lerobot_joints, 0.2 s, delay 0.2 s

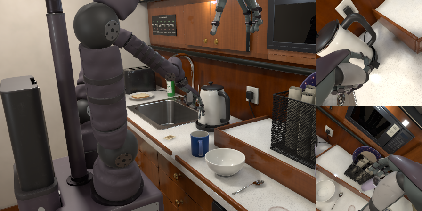R joints 2 -13 30 88 -26 78 22, 434 -226 469, 0 0 -100, 100 0 0, 114, tips 15 -24 137, 21 109 141, 4 109 141, -13 110 136, -28 111 118. L joints 14 16 15 120 -55 26 40, 572 275 49, -18 0 -98, -98 0 18, 0, tips 34 -89 106, 30 -117 140, 5 -31 67, -9 -30 61, -22 -30 56. Torso joints 525. Camera -158 -970 526, 40 87 -29, 90 -43 -6
{"right_j1.pos": 2.1, "right_j2.pos": -13.0, "right_j3.pos": 30.0, "right_j4.pos": 87.7, "right_j5.pos": -26.1, "right_j6.pos": 77.9, "right_j7.pos": 21.6, "right_grip.pos": 100, "right_thumb_x.pos": 15.1, "right_thumb_y.pos": -24.4, "right_thumb_z.pos": 137.4, "right_index_x.pos": 21.1, "right_index_y.pos": 109.2, "right_index_z.pos": 140.6, "right_middle_x.pos": 3.9, "right_middle_y.pos": 109.5, "right_middle_z.pos": 140.5, "right_ring_x.pos": -12.6, "right_ring_y.pos": 110.0, "right_ring_z.pos": 135.9, "right_little_x.pos": -28.1, "right_little_y.pos": 111.1, "right_little_z.pos": 118.2, "left_j1.pos": 14.3, "left_j2.pos": 15.8, "left_j3.pos": 14.6, "left_j4.pos": 119.8, "left_j5.pos": -54.9, "left_j6.pos": 26.3, "left_j7.pos": 40.1, "left_grip.pos": 0, "left_thumb_x.pos": 34.3, "left_thumb_y.pos": -88.7, "left_thumb_z.pos": 105.6, "left_index_x.pos": 29.6, "left_index_y.pos": -117.3, "left_index_z.pos": 140.5, "left_middle_x.pos": 5.3, "left_middle_y.pos": -31.3, "left_middle_z.pos": 67.3, "left_ring_x.pos": -8.7, "left_ring_y.pos": -29.9, "left_ring_z.pos": 61.0, "left_little_x.pos": -21.6, "left_little_y.pos": -30.3, "left_little_z.pos": 56.3, "t1.pos": 524.8}

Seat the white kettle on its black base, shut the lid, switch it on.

{"right_j1.pos": 2.1, "right_j2.pos": -13.1, "right_j3.pos": 30.0, "right_j4.pos": 87.8, "right_j5.pos": -26.1, "right_j6.pos": 77.9, "right_j7.pos": 21.6, "right_grip.pos": 100, "right_thumb_x.pos": 15.1, "right_thumb_y.pos": -24.4, "right_thumb_z.pos": 137.4, "right_index_x.pos": 21.1, "right_index_y.pos": 109.2, "right_index_z.pos": 140.6, "right_middle_x.pos": 3.9, "right_middle_y.pos": 109.5, "right_middle_z.pos": 140.5, "right_ring_x.pos": -12.6, "right_ring_y.pos": 110.0, "right_ring_z.pos": 135.9, "right_little_x.pos": -28.1, "right_little_y.pos": 111.1, "right_little_z.pos": 118.2, "left_j1.pos": 12.4, "left_j2.pos": 18.5, "left_j3.pos": 9.3, "left_j4.pos": 122.5, "left_j5.pos": -64.4, "left_j6.pos": 20.8, "left_j7.pos": 48.4, "left_grip.pos": 0, "left_thumb_x.pos": 34.8, "left_thumb_y.pos": -89.1, "left_thumb_z.pos": 105.7, "left_index_x.pos": 29.7, "left_index_y.pos": -117.4, "left_index_z.pos": 140.4, "left_middle_x.pos": 5.3, "left_middle_y.pos": -31.4, "left_middle_z.pos": 67.1, "left_ring_x.pos": -8.7, "left_ring_y.pos": -30.0, "left_ring_z.pos": 61.5, "left_little_x.pos": -21.9, "left_little_y.pos": -30.6, "left_little_z.pos": 56.5, "t1.pos": 524.8}
